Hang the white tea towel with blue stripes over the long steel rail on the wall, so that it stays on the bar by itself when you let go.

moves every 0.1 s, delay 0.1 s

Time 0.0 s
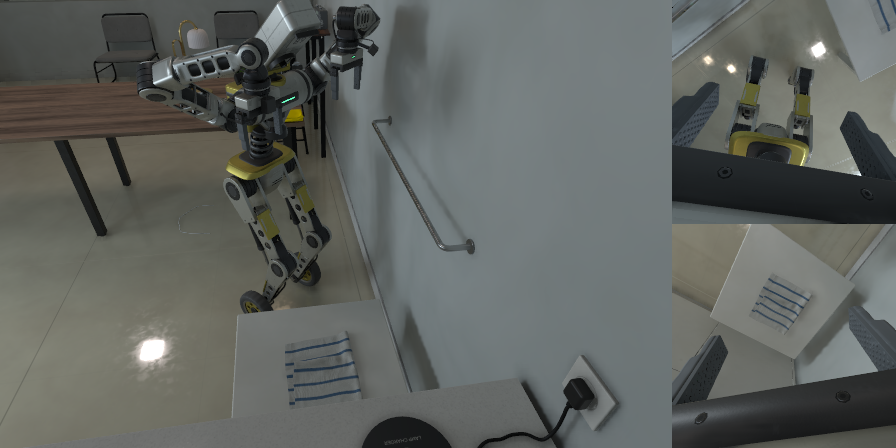C538 R450617495500600500561500580110e382583510 L507613571500600500440500420110e526572639

hold
R500500499500501500500
R499501495500503499500
R497503489500508497500
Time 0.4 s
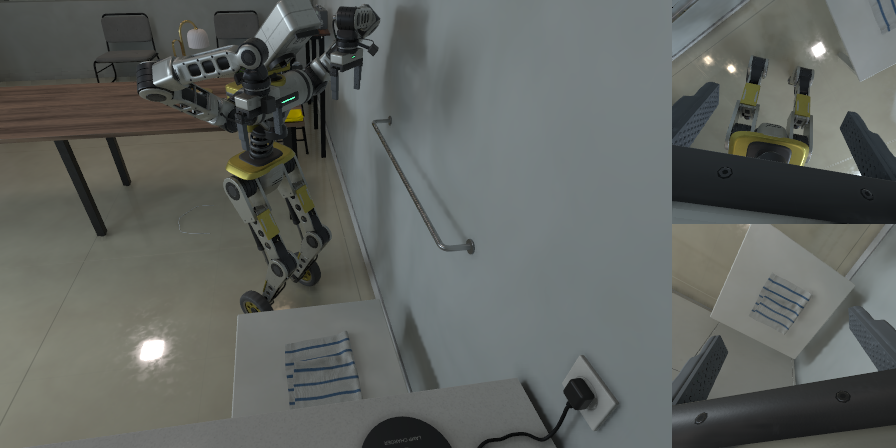C538 R450617495500600500561500579110e382583510 L507613571500600500440500420110e526572639

R494505481500514495500
R491508474501519494500
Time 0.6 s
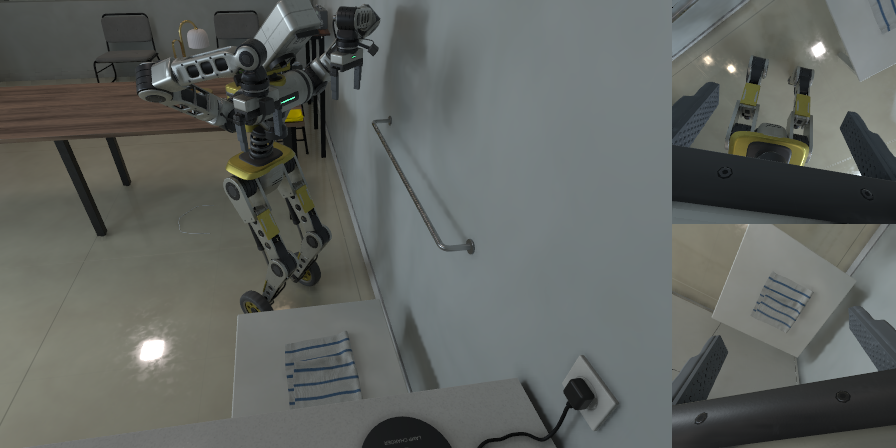C538 R449618493502600500565499576110e381585510 L507613571500600500440500420110e526572639

R488512467502524493500e486516497
R485518461502528492500e484519497
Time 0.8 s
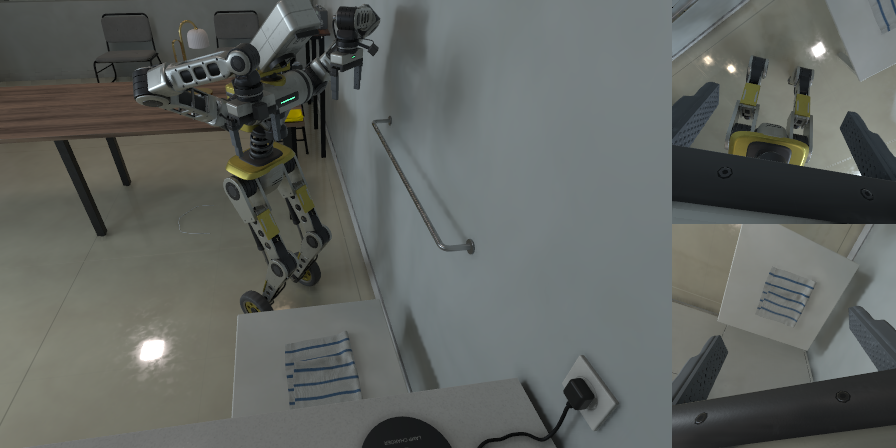C538 R447620487507600500575495566110e379588509 L507613571500600500440500420110e526572639

R481523456503532492500e483524495
R479530454504536492500e483530494
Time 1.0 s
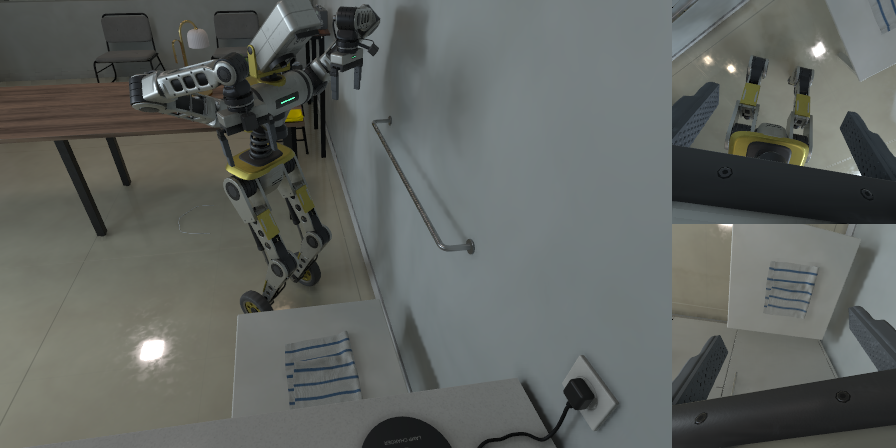C538 R444623479512599500586489550110e376592508 L507613571500600500440500420110e526572639

R477539452505538492500e485534493
R477549453507540493500e487538493
